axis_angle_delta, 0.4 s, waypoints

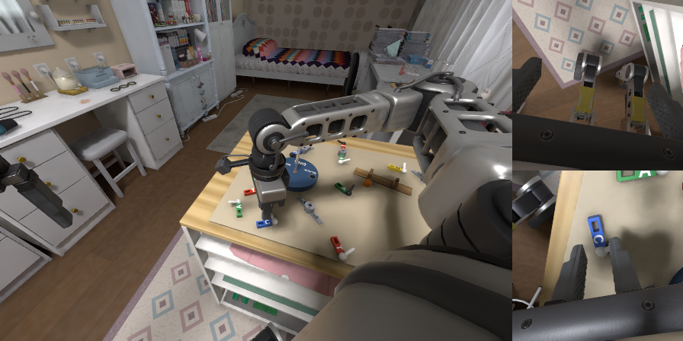R 327 -222 75, 0 0 -100, 92 -39 0, 25. L 378 142 228, 0 0 -100, 0 -100 0, 110. Base. Head -34 41. Camera 109 -48 442, 62 -43 -66, -57 -82 0

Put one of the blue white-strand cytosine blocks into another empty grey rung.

right position: -0.1 0.1 -3.1; gripper: 3.3
left position: 0.0 0.0 0.0
base: 0.0 0.0 0.0
head: 0.1 0.0
